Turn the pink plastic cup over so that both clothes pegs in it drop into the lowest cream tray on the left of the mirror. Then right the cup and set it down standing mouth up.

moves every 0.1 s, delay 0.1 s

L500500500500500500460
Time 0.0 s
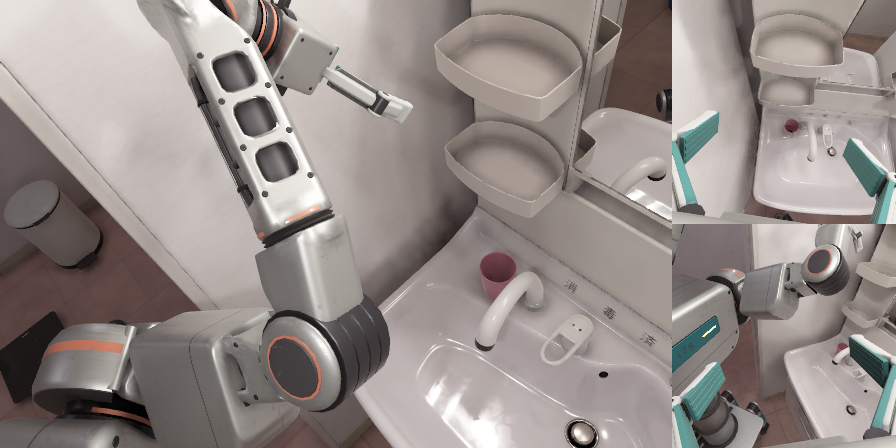C553 R466617226476540588590474536144e461664134 L484615387549579537556504417144e471616301

L503504501501499499460
L506509502503498498460
L513520504506495496463
L519529507509493495500
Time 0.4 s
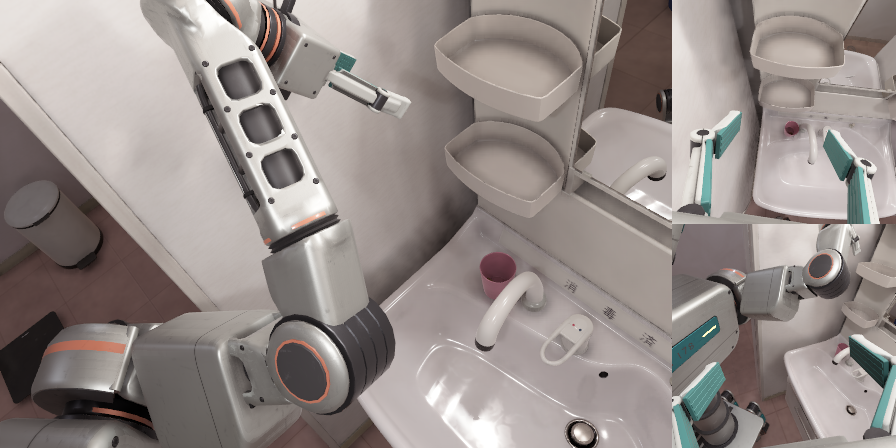C553 R466617226476540588590474536144e460664134 L485616388549578539557505418098e472618301

L525540509511491493500
L527546511512490492500
L527550511513491491500
L525552512512491491500e504614525
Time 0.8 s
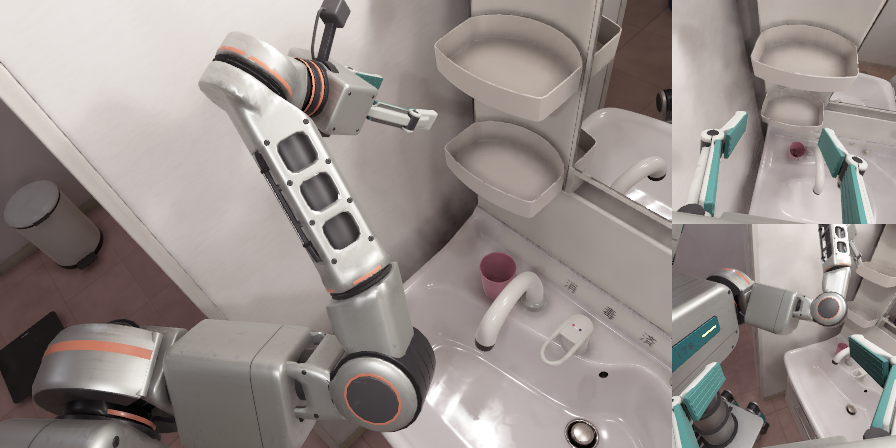C553 R466617226476541588590474536144e461664133 L493630391550568554567510426090e481643303

L523553511511493491500e492614530
L520555511510494492500e479611536
L516557510508495493500
L513558509506497494500
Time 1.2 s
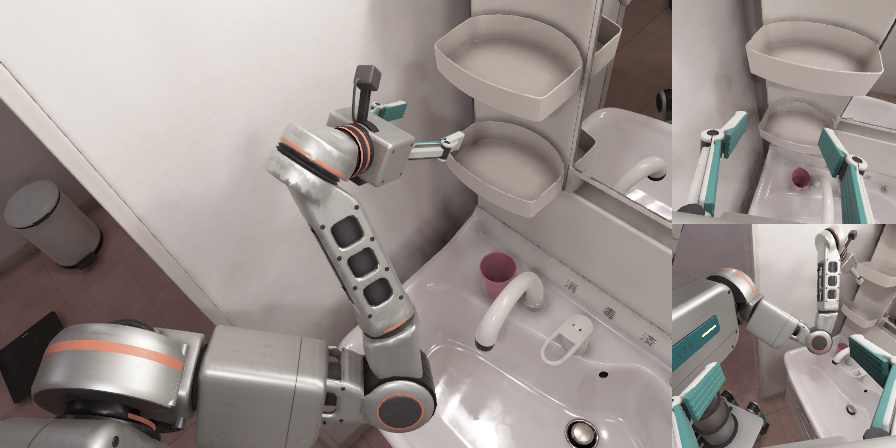C553 R466617226476540588590474536144e460664133 L501648395550554567574513434090e479683313

L508556507504498494500
L504553504503499495500
L501544502502500496500
L500534501
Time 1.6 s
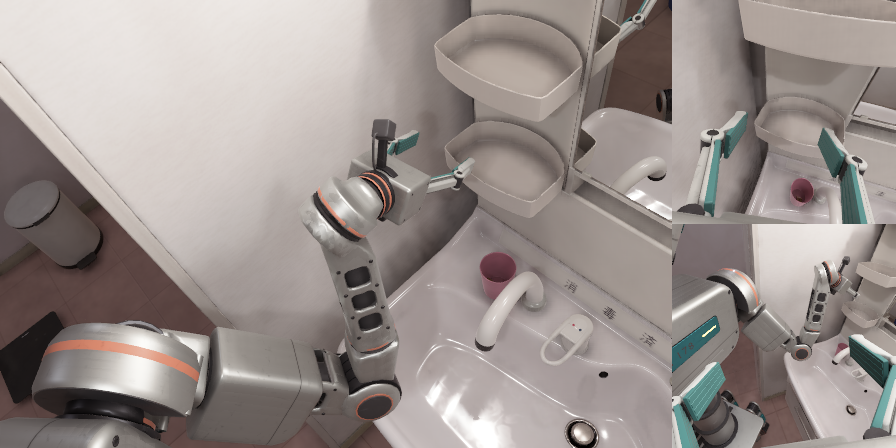C553 R466617227476541588590474536144e460664133 L503666398551547572577512438090e463714326

L500522501
hold
hold
L500501500500500500500
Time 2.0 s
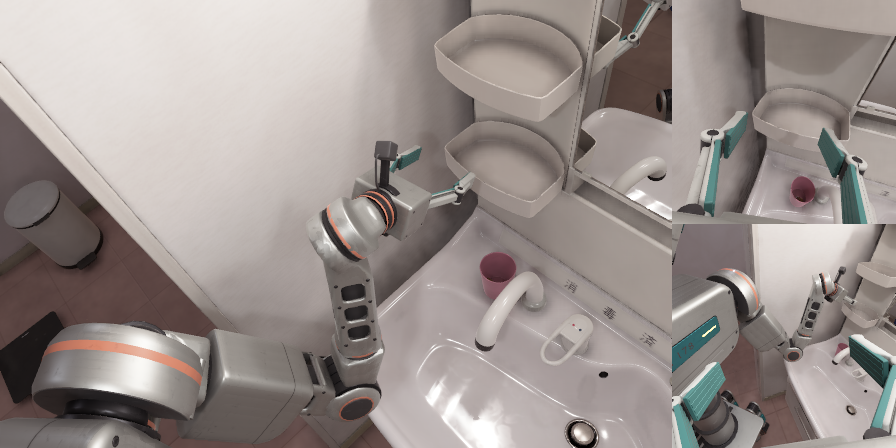C553 R466617227476540588590474536144e461664133 L503674398552546572577511437090e454724329

hold
hold
L500501500
L499506498
L498515496501499500500
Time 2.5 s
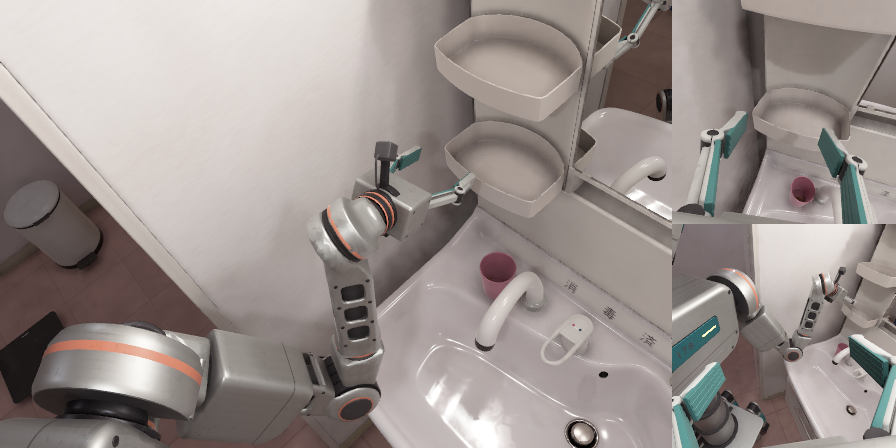C553 R466617227476540588590474536144e460664134 L503674398552546572577511437090e453724329

L497528492502499499500e467527502
L496539489503499499500e453536501
L494549487503499499500e440540500
L494556487502500499500
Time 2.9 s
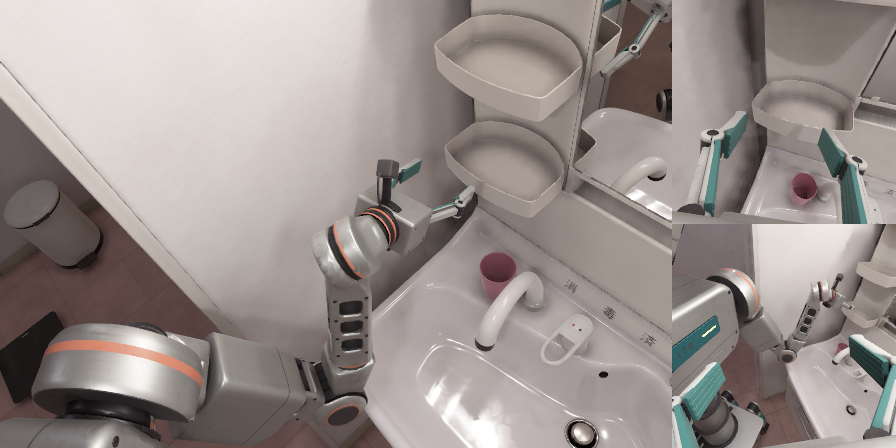C553 R466617226476540588590474536144e460664134 L503682396552544574578512438090e444732329

L496560489501502498500
L498562493500504498500
L500562497499506498500
L503563499498508498500
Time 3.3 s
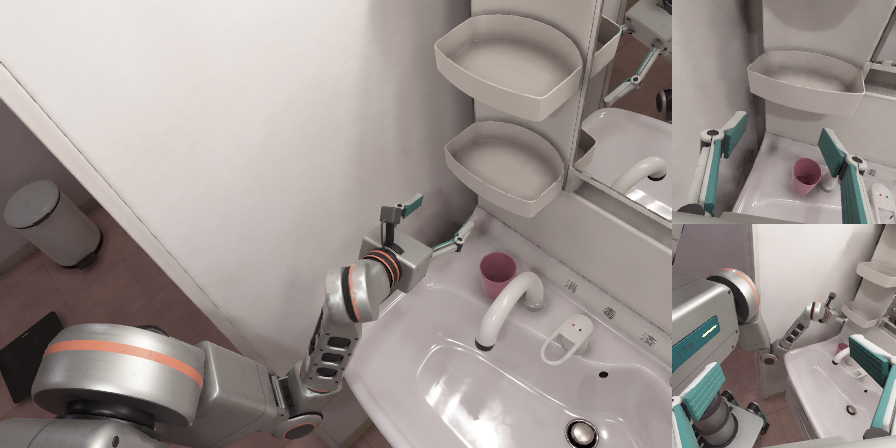C553 R466617226476540588590474536144e460664134 L501701392553541574577512438090e421744328

L506562501496510498500
L510562501495512499500
L516559501494512499500
L521557499493512499500
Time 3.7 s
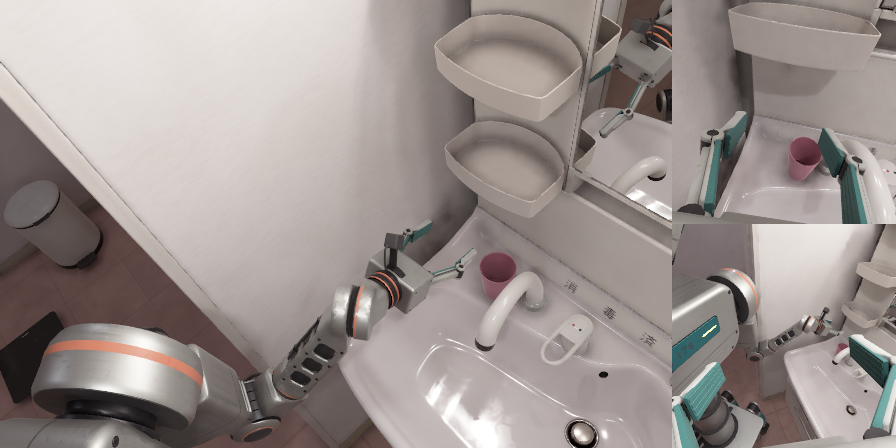C553 R466617226476540588590474536144e460664133 L503723392561542566570509429090e400748330

L526552498493511499500
L527545497494510499500
L524534497496507499500
L519523497498505500500
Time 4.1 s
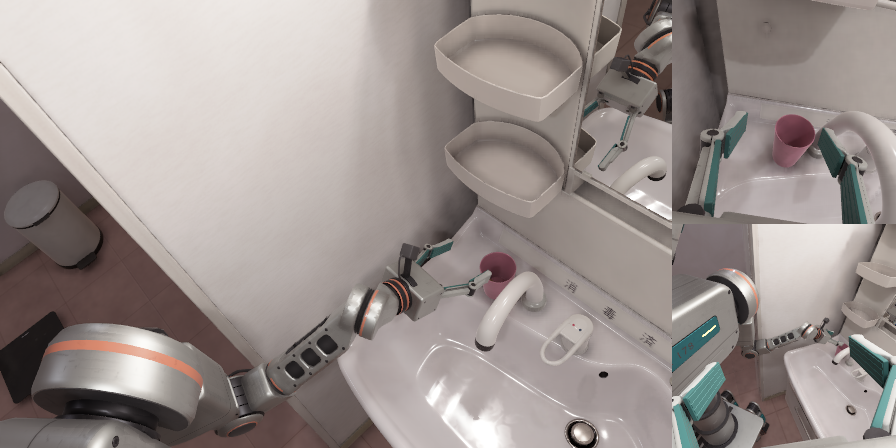C553 R466617226476540588590474536144e460664133 L511741392570546554561502421090e393748332

L512512498
hold
hold
hold
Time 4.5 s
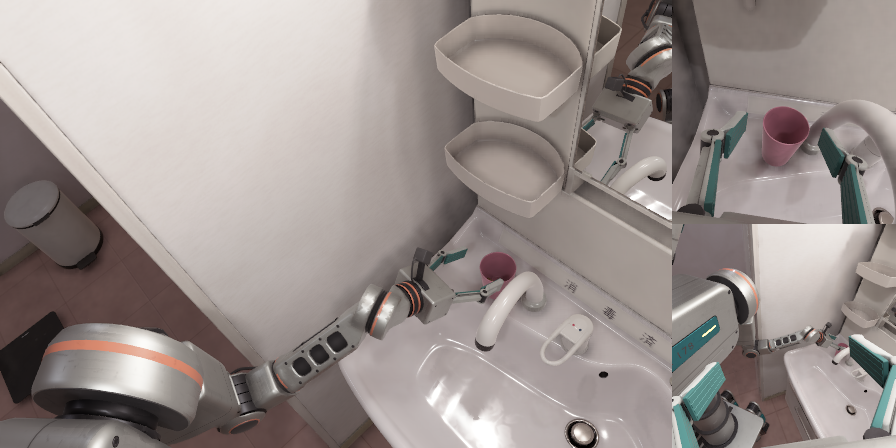C553 R466617226476540588590474536144e460664133 L516747391572547551557500418090e394748333

L501505499500500500496
L502513499500499500500
L505525500500498500500
L508534501
L513540505500498500500
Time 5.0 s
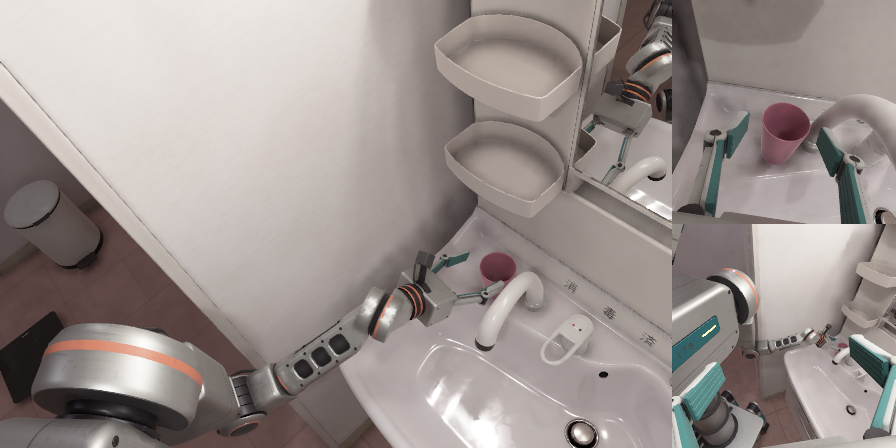C553 R466617226476540588590474536144e460664133 L517751391572547551558500418086e394748331

L517541507500498500500
L517535509e517500491
L516527509
L512518509
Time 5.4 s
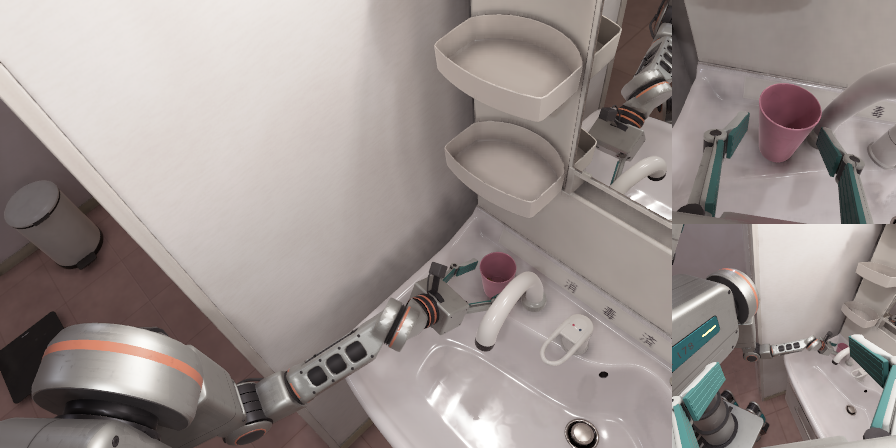C553 R466617227476541588590474536144e460664133 L522765394571547553560500420086e399748328

L510512507500500500477
L507507505
L505504502
hold
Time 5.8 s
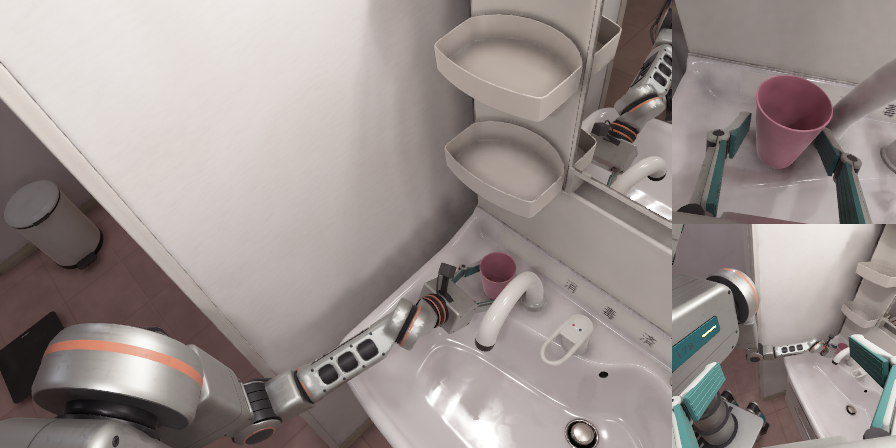C553 R466617227476541588590474536144e460664133 L526770396571547553560500420072e402748328

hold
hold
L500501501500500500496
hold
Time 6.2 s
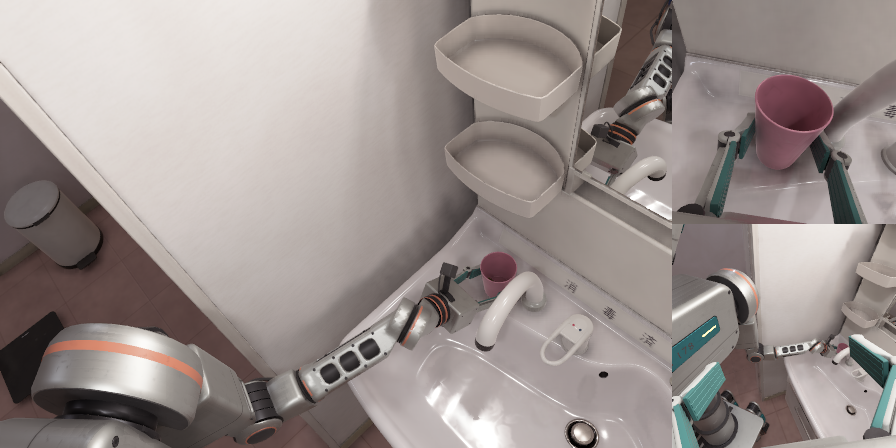C553 R466617226476540588590474536144e460664133 L526770397571547553560500420065e403748328

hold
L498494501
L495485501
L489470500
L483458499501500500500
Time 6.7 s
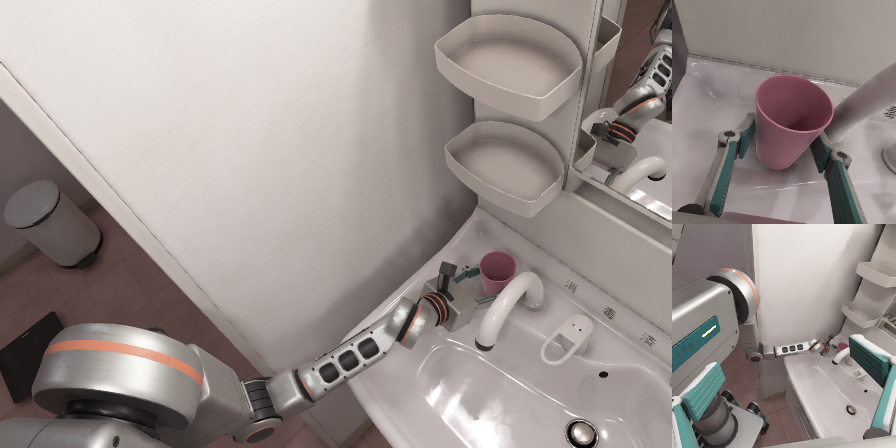C553 R466617227476540588590474536144e460664134 L525769397571547553560500420065e402748329

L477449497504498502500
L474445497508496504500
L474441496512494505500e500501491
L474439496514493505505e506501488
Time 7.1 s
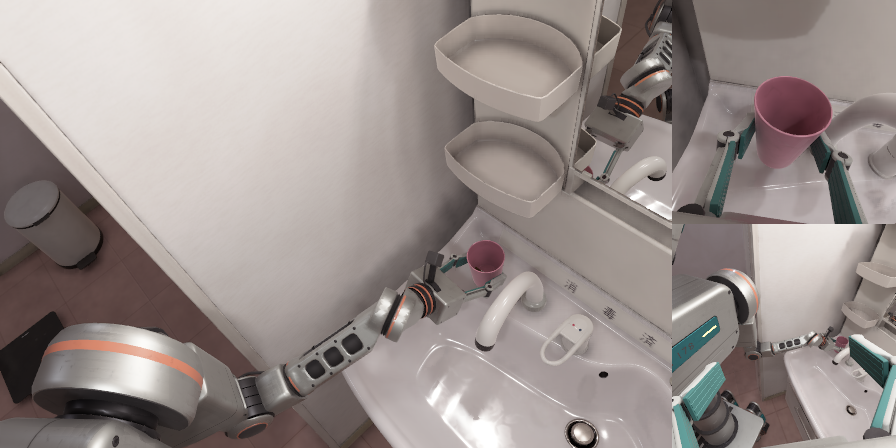C553 R466617227476540588590474536144e460664134 L519753396569546556561504421067e398748331

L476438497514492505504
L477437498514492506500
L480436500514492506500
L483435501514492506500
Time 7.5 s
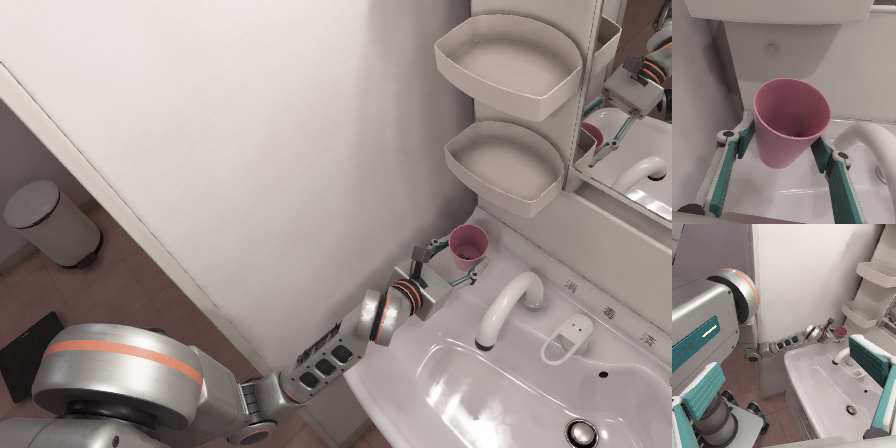C553 R466617226476540588590474536144e461664134 L510732394561541568566521428067e401748328

L486434504514492506500
L489434506514493506500
L493434509514493506500e545488496
L498435512514493505500e548485498
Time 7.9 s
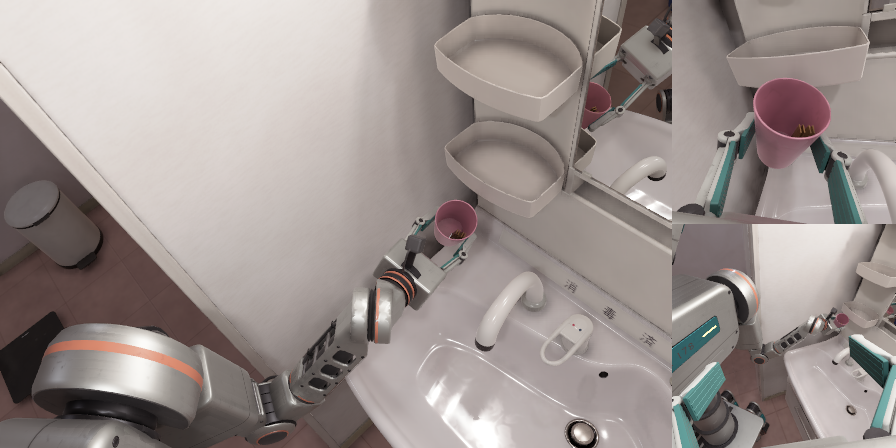C553 R466617226476540588590474536144e461664134 L505710395551534579570537439066e412746327

L505436516514493505500
L511440521514493505500
L520447529514493506500
L529456535514493506500
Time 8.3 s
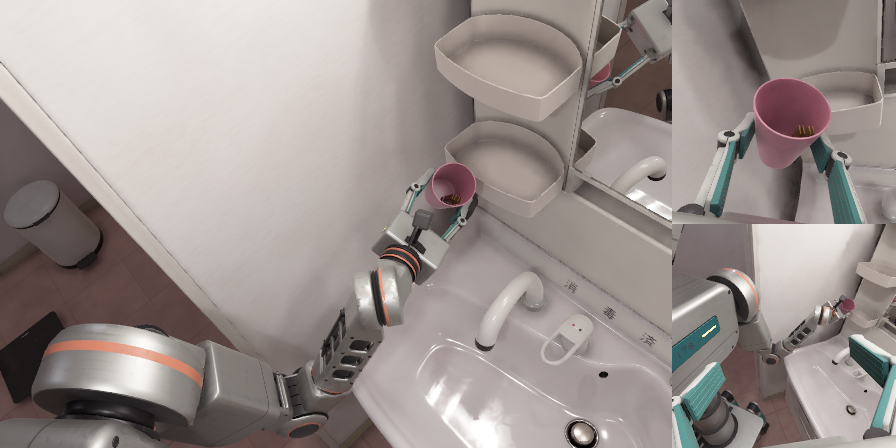C553 R466617226476540588590474536144e460664134 L505688400543524587571551451066e429740328

L537470539514494505500
L543482541514494505500
L544495540513495505500
L541502538512495505500
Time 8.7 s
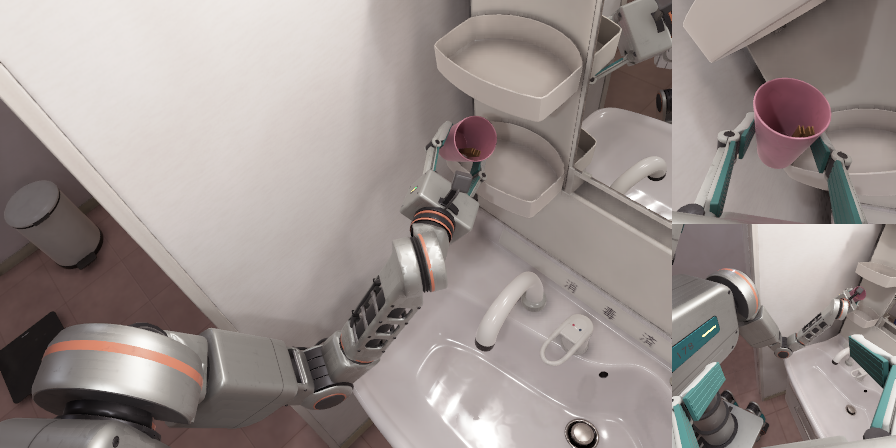C553 R466617226477540588590474536144e460664133 L516676413533513593570563467066e441732339

L533505529509497503500
L524505521507498502500
L514503511
hold
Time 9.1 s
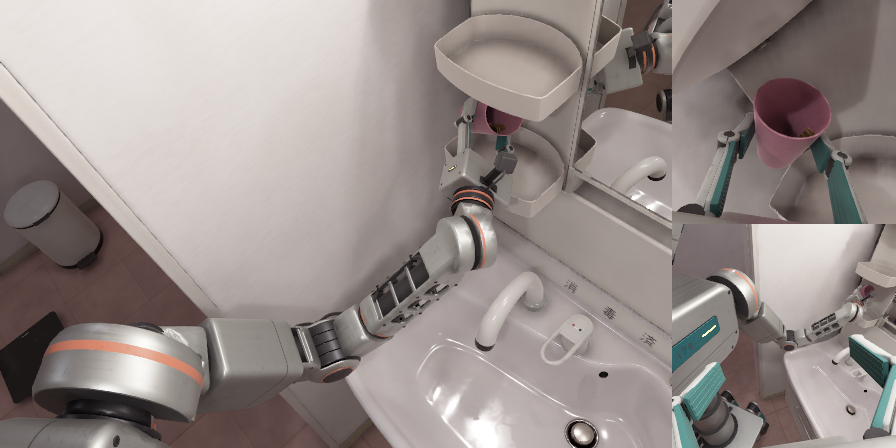C553 R466617227477540588590474536144e460664133 L528676425527503596568570479066e445726347

L502501501
hold
hold
L500500500503500510500
L500500500507500522500
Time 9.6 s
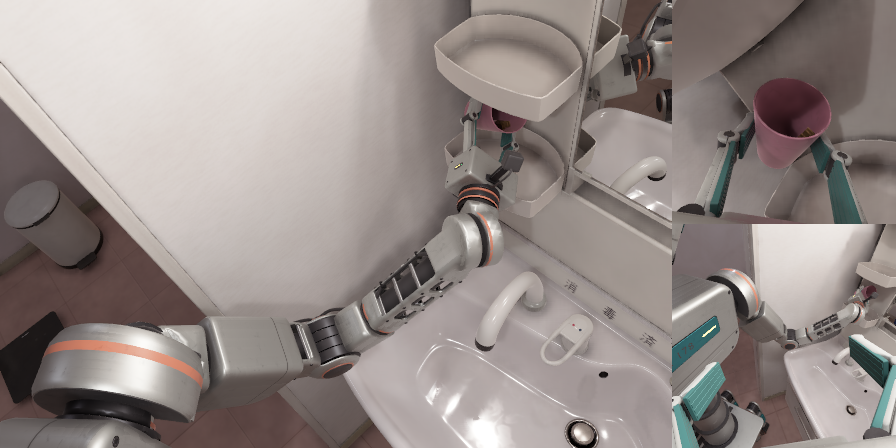C553 R466617226476540588590474536144e460664134 L529677426527502596568570479066e445725348

L500500500512501536500
L500500500515501545500
L500500500517502551500
L500500500518501554500e497498510
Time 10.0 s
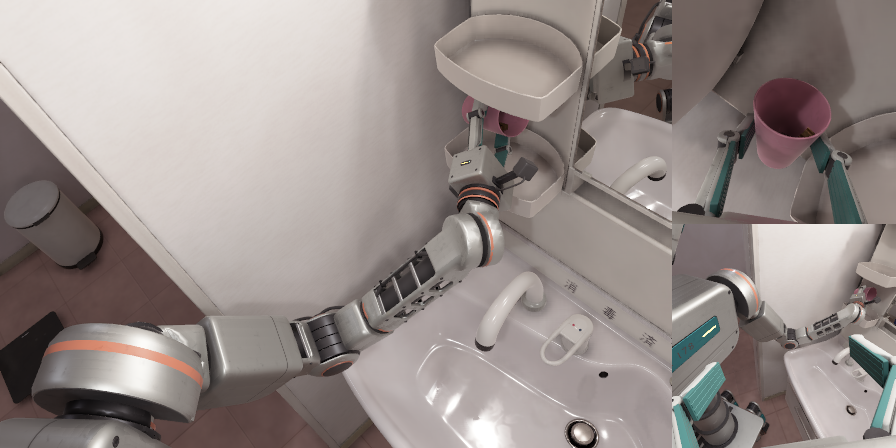C553 R466617226476540588590474536144e460664134 L529677426527502596539591487066e445725349

L500500500518501554500
L500500500517501552500
L500500500515501548500
L500500499514501544500
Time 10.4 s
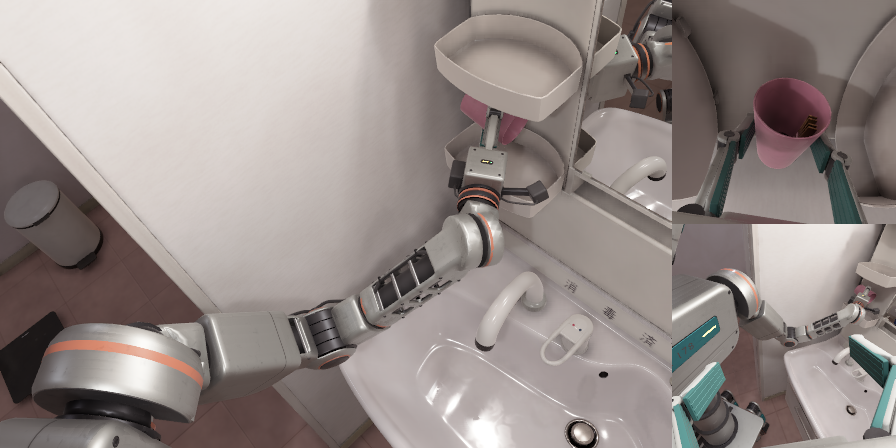C553 R466617227476540588590474536144e461664133 L529677426527502596476597505066e443725352

L500499500513501540500
L500500500512501536500
L500500500511501532500
L500500500509501528500e498498507
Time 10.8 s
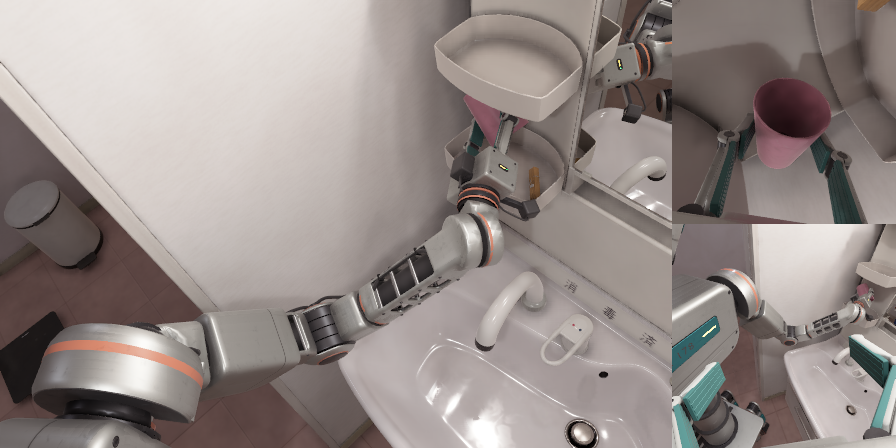C553 R466617226476540588590474536144e460664134 L529677426527502596433572518066e443724354

L500500500508500523500
L500499500506500518500
L500500500504500511500
hold
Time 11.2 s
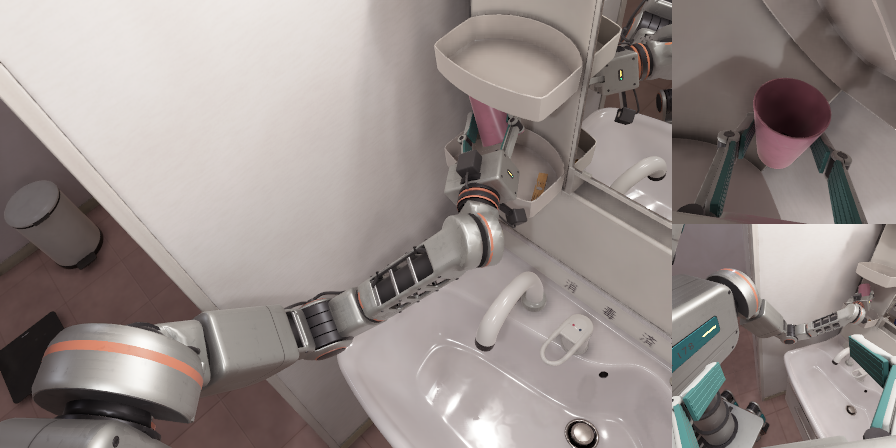C553 R466617227476540588590474536144e460664134 L529677426527502596415547523066e442724356

hold
hold
L500500500496500489500
L500500500492500476500
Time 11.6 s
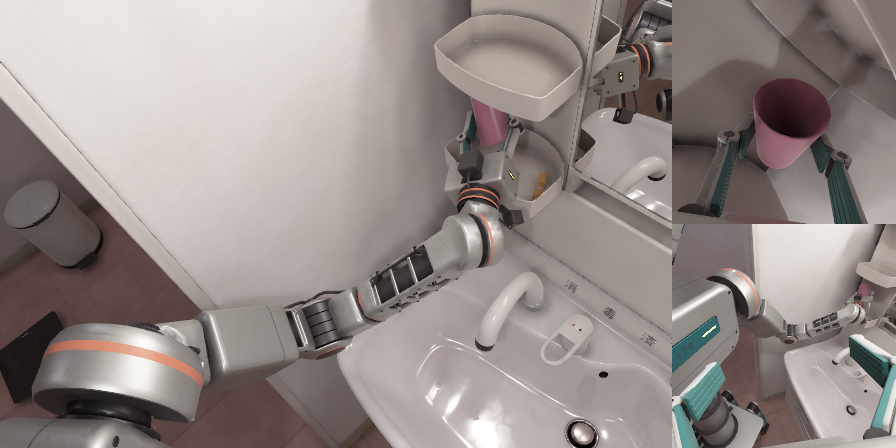C553 R466617227476540588590474536144e460664134 L529677426527502596413543524066e442724356

L500500500486499460500
L500500500483499450500
L500500500481499444500
L500500500481499442500e502502493
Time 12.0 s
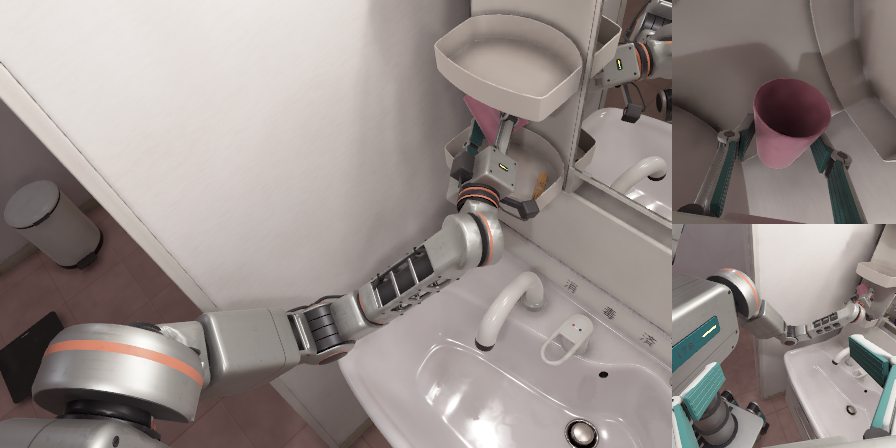C553 R466617226476540588590474536144e460664134 L529677426527503596442580514066e443724354

L500499500481498441500
L500499500481498441500
L500500499481498441500
L500501499482499442500
